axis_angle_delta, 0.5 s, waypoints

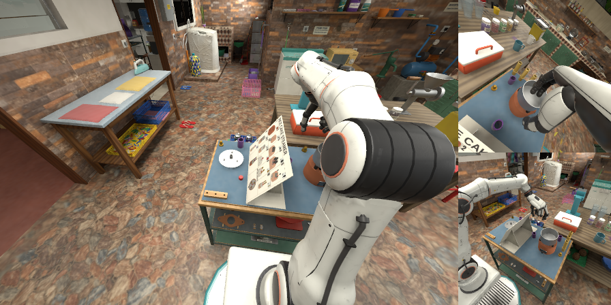R 642 -150 317, 2 -1 -100, 16 -99 1, 69, tips 21 19 177, 33 108 178, 8 112 178, -14 57 94, -30 56 85. Base. Camera 22 166 730, 70 9 -71, 13 -99 0

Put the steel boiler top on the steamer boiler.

position: 1.1 10.9 0.7; rotation: 0.56 0.83 0.00 0.7; gripper: 4.6; thumb: 0.0 0.9 0.0; index: 0.0 -1.1 0.0; middle: 0.0 -1.2 0.0; ring: 0.0 0.0 0.0; little: 0.0 0.0 0.0
base: 0.0 0.0 0.0
